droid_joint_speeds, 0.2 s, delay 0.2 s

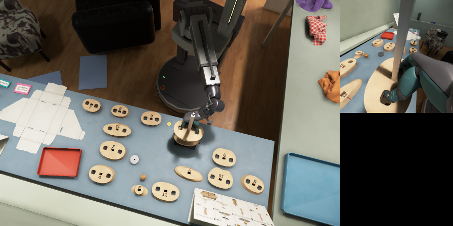R joints -40 88 85 -46 -81 128, 624 291 942, 48 15 -86, 29 -96 0, 39, tips 16 3 123, 15 82 123, 7 33 70, -8 29 64, -17 31 57. Torso joints 627. Base. Camera 976 385 2178, -29 -18 -94, -52 85 0

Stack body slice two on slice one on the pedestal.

[0.00, -0.26, 0.020, -0.05, 0.18, 0.20, 0.74, 0.000, 0.000, 0.000, 0.000, 0.000, 0.000, 0.000, 0.000, 0.000, 0.000, 0.000, 0.000, 0.000, 0.000, 0.000, 0.000, 0.000, 0.000, 0.00]
